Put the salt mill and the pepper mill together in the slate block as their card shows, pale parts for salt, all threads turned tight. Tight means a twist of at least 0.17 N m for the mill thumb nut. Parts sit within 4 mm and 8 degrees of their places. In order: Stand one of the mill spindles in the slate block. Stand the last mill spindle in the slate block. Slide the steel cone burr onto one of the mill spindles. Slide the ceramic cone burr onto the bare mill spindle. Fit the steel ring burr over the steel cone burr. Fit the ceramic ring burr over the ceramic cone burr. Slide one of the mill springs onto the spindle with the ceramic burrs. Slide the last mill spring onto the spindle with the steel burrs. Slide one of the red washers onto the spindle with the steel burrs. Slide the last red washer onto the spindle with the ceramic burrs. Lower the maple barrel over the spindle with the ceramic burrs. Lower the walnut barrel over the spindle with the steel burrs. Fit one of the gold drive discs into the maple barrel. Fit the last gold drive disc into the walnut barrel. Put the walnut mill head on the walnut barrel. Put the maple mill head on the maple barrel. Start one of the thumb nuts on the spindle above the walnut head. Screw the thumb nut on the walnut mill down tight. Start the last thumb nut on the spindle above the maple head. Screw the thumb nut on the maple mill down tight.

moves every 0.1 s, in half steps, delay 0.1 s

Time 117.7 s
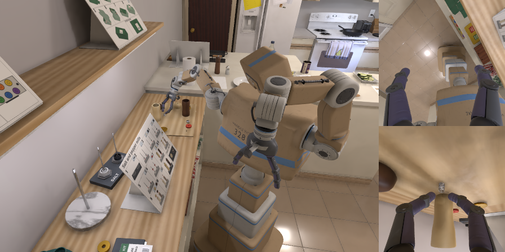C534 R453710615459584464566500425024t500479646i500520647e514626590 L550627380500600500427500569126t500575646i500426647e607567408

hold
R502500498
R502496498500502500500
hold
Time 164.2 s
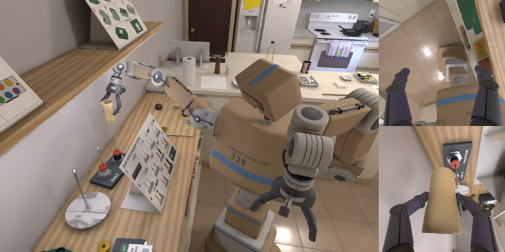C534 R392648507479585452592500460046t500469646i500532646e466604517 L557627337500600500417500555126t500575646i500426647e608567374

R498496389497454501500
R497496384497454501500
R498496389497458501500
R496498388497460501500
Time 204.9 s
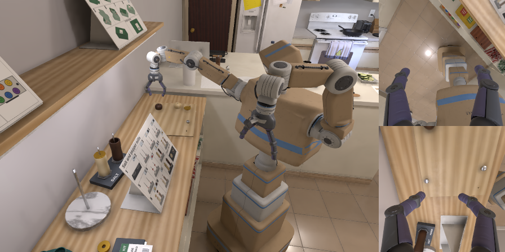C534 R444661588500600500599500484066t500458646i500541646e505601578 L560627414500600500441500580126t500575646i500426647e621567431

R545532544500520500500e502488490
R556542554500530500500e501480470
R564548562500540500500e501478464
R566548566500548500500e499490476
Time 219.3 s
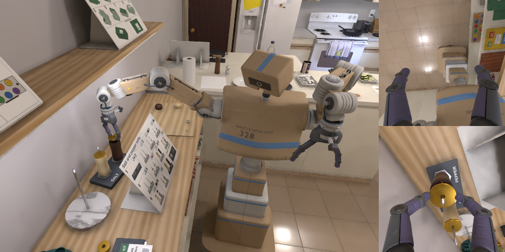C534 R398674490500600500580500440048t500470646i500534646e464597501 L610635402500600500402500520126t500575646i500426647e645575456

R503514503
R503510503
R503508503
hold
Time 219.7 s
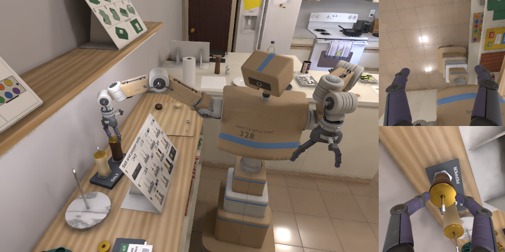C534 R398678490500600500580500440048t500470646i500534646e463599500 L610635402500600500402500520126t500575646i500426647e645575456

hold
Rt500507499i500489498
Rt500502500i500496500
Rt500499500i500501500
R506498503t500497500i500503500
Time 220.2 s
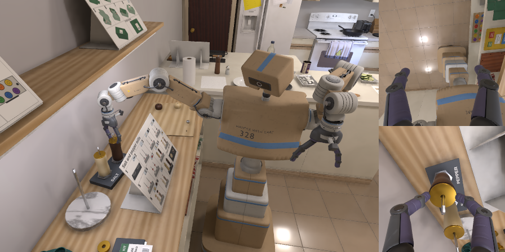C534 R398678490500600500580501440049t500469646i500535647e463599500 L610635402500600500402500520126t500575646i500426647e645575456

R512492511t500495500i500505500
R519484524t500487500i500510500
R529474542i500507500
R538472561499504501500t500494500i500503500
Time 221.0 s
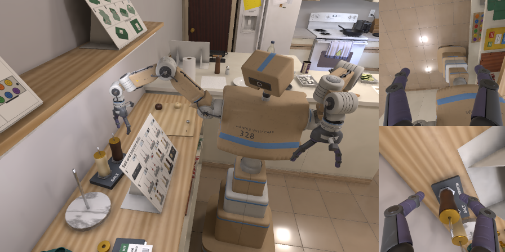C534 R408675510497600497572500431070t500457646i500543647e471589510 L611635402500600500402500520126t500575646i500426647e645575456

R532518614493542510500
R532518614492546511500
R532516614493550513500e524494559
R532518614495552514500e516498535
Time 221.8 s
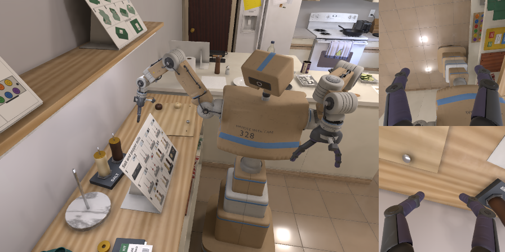C534 R419684557475597497511500401070t500457646i500543647e479585531 L610635402500600500402500520126t500575646i500426647e644575456

R531518607503558517500e495512523
R531518607503556517500e483518515
R529518605506556517500e485520519
R528518604507554515500e495520528
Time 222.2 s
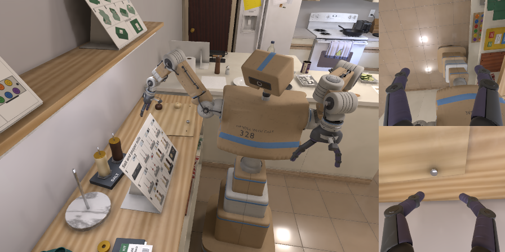C534 R425688579465593510471499404069t500457646i500543647e479587536 L610635402500600500402500520126t500575646i500426647e644575456

R529518605510554515500e498522534
R531518610510554515500e497526538
R529518611512552514500
R528518610512550511500
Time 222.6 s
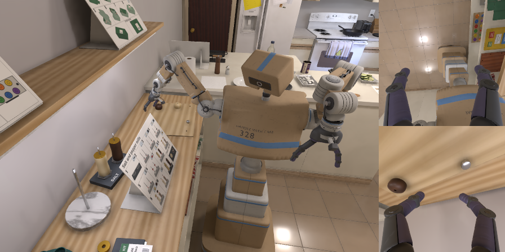C534 R430692601463588529437499422069t500457646i500543647e479592543 L610635402500600500402500520126t500575646i500426647e644575456

R526518608511546508500
R526518608511542508500e507544554
R525518610511536505500e526548569
R525516604510532504500e536552573
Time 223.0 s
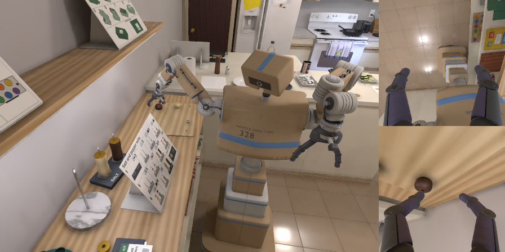C534 R435696624469583546416499445069t500457646i500543647e479600553 L610635402500600500402500520126t500575646i500426647e644575456

R523514586506522503500e532548562
R518510562504510501500e526540545
R511502535503504500500e515524525
hold
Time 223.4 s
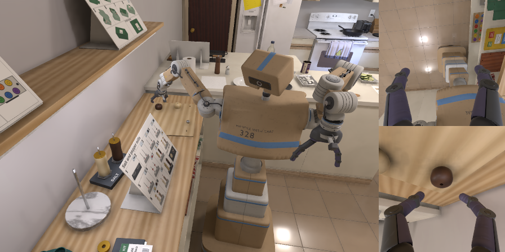C534 R439700640474581552410500456069t500457646i500543647e486609566 L610635403500600500402500520126t500575646i500426647e644575456

hold
hold
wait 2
R500498500
R499498499
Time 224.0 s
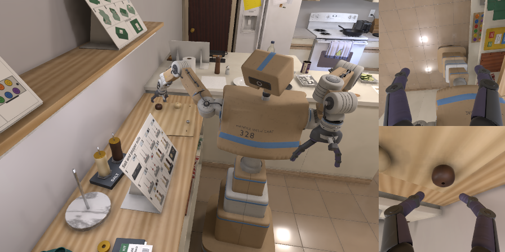C534 R439699640474581553410500456069t500457646i500543647e486610567 L610635403500600500402500520126t500575646i500426647e644575456

hold
hold
hold
R501514499
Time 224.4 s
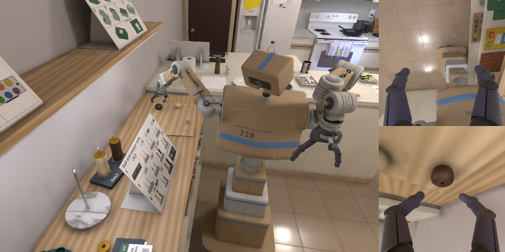C534 R439699640474581553410500456069t500457646i500543647e486610567 L610635403500600500402500520126t500575646i500426647e644575456

R501534499
R500550500
R500554503
R500544506
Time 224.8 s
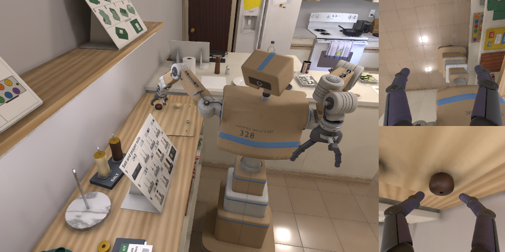C534 R438707640474581553410500456069t500457646i500543647e486614568 L610635403500600500402500520126t500575646i500426647e644575456

R502530504
R501512501
hold
hold
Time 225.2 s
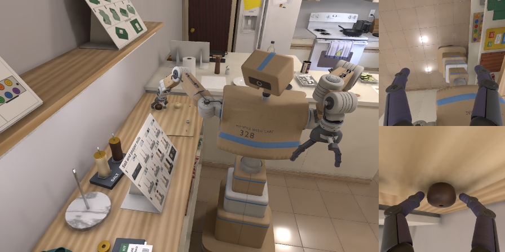C534 R438713641474581553410500456069t500457646i500543647e487620572 L610635403500600500402500520126t500575646i500426647e644575456

Rt500505500i500495500
R503498500
Rt500505500i500495500
Rt500505500i500495500
Rt500505500i500495500
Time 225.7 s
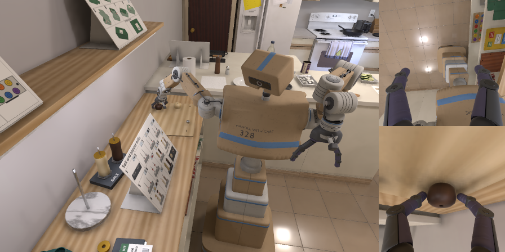C534 R438713641474581553410500456058t500463646i500538647e487620572 L610635403500600500402500520126t500575646i500426647e644575456

Rt500505500i500495500
Rt500501500i500498500
Rt500507498i500489498
Rt500514497i500479495
Rt500518496i500474493
hold
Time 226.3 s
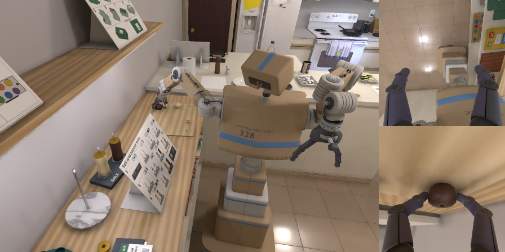C534 R438713641474581553410500456053t500466646i500535647e487620572 L610635403500600500402500520126t500575646i500426647e644575456

Rt500518496i500473493
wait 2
R501480499
R501460499
R503430500
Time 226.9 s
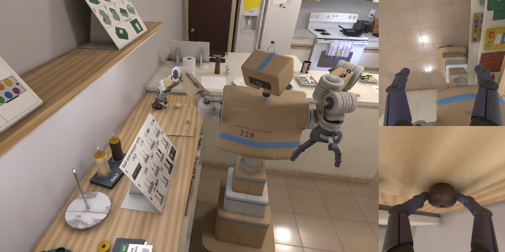C534 R438712641474581553410500456051t500466646i500535646e487620571 L610635403500600500402500520126t500575646i500426647e644575456

R503408500501498501500
R503388500500496500500e506432467
R500384497500494500500e496432455
R497380492500494500500e489434445
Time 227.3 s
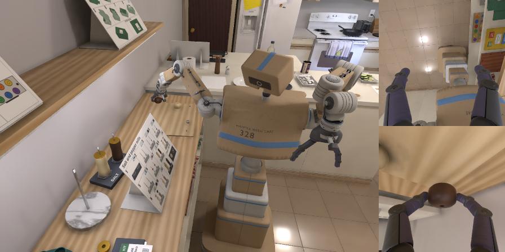C534 R438696641474581553411500455051t500466646i500535646e489608567 L610635403500600500402500520126t500575646i500426647e644575456

R491380483499492501500e487438441
R482388466499488501500e486444439
R475396451500486500500e486450437
R465414433500484500500e484456432
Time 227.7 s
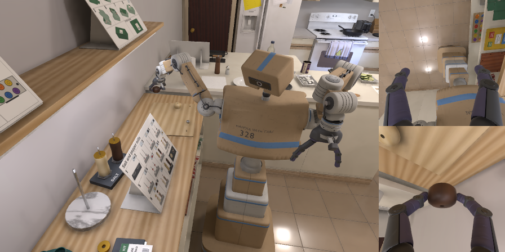C534 R436672637471581551413500450051t500466646i500535646e486595555 L610635403500600500402500520126t500575646i500426647e644575456

R456434419497480500500e483464431
R450454408497476500500e480470434
R447470402499472501500e483478437
R444486399499468501500e485484444
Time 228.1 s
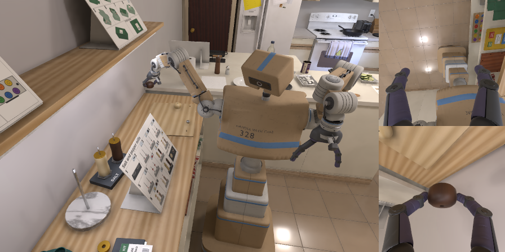C534 R427659621465581547420500440051t500466646i500535646e483587541 L610635402500600500402500520126t500575646i500426647e644575456

R444494399499466501500e486490451
R443496401500462500500e488492458
R443496401499458499500e489496465
R446496401497454500500e491498472
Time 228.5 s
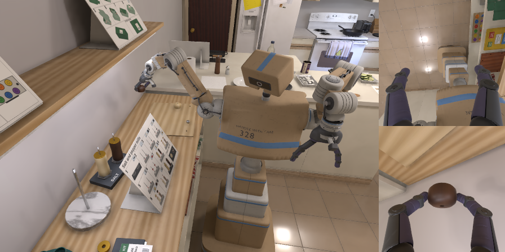C534 R415657601455580538436501423051t500466646i500535646e480584530 L610635402500600500402500520126t500575646i500426647e644575456

R453498399497450500500e492500479
R458498399499448501500e494500483
R461496396499444501500e494500486
R469496396499442501500e494502492
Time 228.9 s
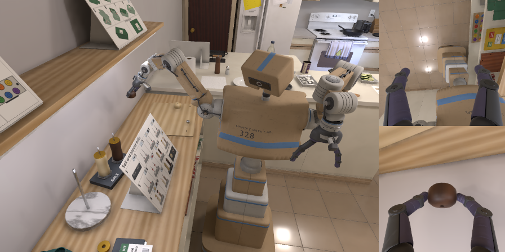C534 R404657579445581521465501406051t500466646i500535646e479584524 L610635402500600500402500520126t500575646i500426647e644575456

R478496399499440501500e497502497
R484496399499440501500e496504499
R489496401497442500500e486510495
R495498401499442499500e484512496
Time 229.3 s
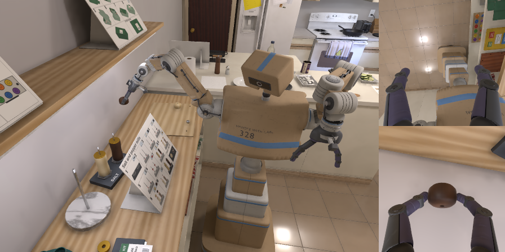C534 R398657557441581497506501400051t500466646i500535646e478584521 L610635402500600500402500520126t500575646i500426647e644575456

R499498402500440500500e487510502
R502496402499440501500e490510507
R504496401497442500500
R503496398497442500500
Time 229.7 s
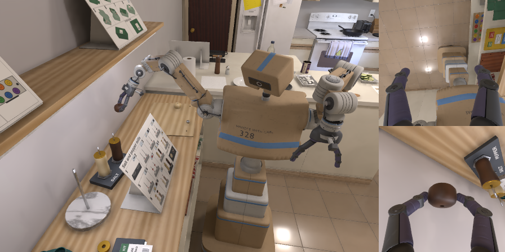C534 R398657536447581474545501411051t500466646i500535646e476585520 L610635402500600500402500520126t500575646i500426647e644575456

R501496395500442500500
R501498392500442500500
R500496390497444500500
R502496388497448500500
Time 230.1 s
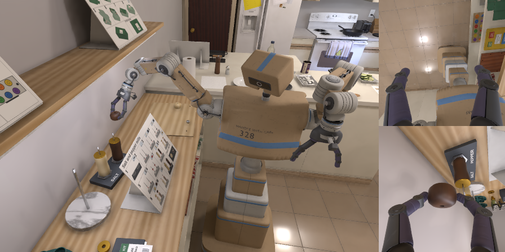C534 R398657514462581456577501436051t500466646i500535646e472588520 L610635402500600500402500520126t500575646i500426647e644575456

R503496392499454501500
R504500412499466501500
R504502435499480501500
R504500467499492501500
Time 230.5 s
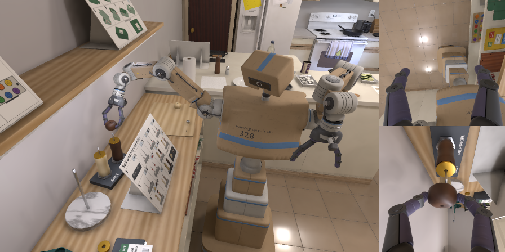C534 R398658492478581446593500464051t500466646i500535646e467593519 L610635402500600500402500520126t500575646i500426647e644575456

R504498490
R504496501499500499500
R503498503499500499500
hold
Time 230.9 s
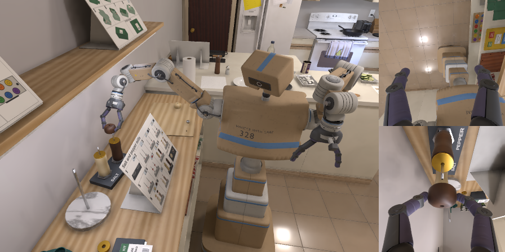C534 R398658487480581445594500467051t500466646i500535646e467593517 L610635402500600500402500520126t500575646i500426647e645575456

R503498503
R505502513
R508508521
R506520520
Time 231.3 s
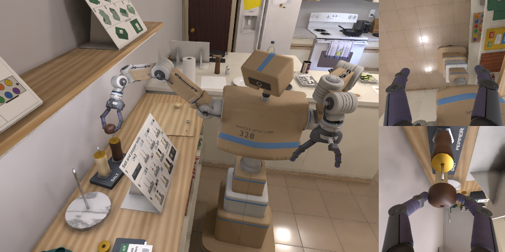C534 R398659488481581444594500467051t500466646i500535646e466594518 L610635402500600500402500520126t500575646i500426647e645575456

R504528510
R503534503
R504538501
R503542503
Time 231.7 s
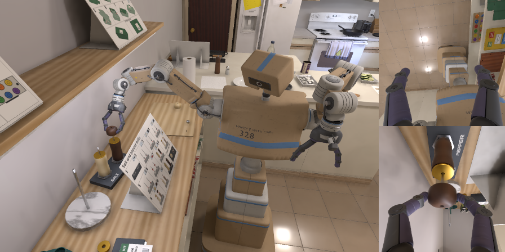C534 R399664490481581444594500467051t500466646i500535646e465595518 L610635402500600500402500520126t500575646i500426647e645575456

R503542503
R503534503
R504524501
R504510501
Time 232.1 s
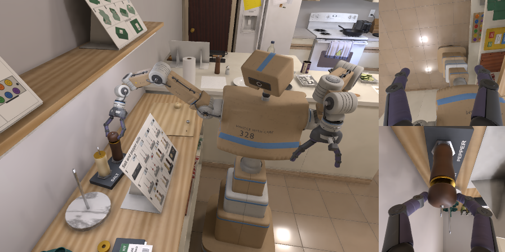C534 R399673490481581444594500467051t500466646i500535646e463598516 L610635402500600500402500520126t500575646i500426647e645575456

hold
R503498503
hold
Rt500513497i500480495
Rt500504499i500493499
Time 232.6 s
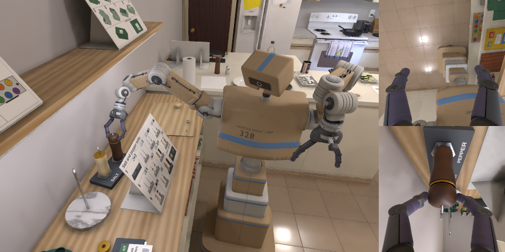C534 R399675490481581444594500467051t500466646i500535646e462599516 L610635402500600500402500520126t500575646i500426647e644575456

Rt500499500i500501500
Rt500497500i500503500
Rt500495500i500505500
R506490511t500491500i500508500
R512482525t500493500i500505500
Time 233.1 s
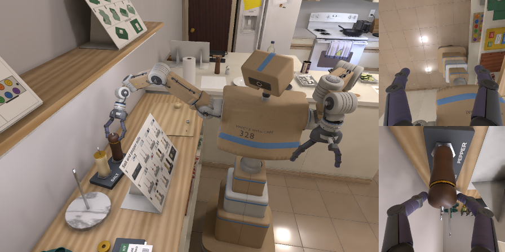C534 R399675490481581444594500467058t500463646i500538646e462599516 L610635402500600500402500520126t500575646i500426647e644575456

R521470548t500496500
R530466567500502500500
R540476585500516500500
R550492598500530500500
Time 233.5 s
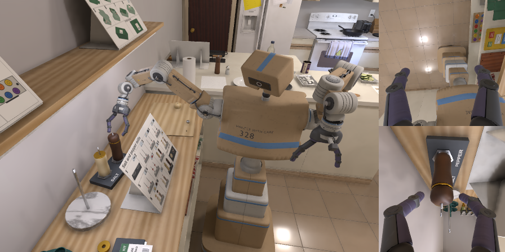C534 R402671499480581445594500466069t500456646i500543646e465596520 L610635402500600500402500520126t500575646i500426647e645575456

R556500606500544500500
R557504605500550500500e530470498
R557506602501556499500e525474494
R554508596501556499500e523478494
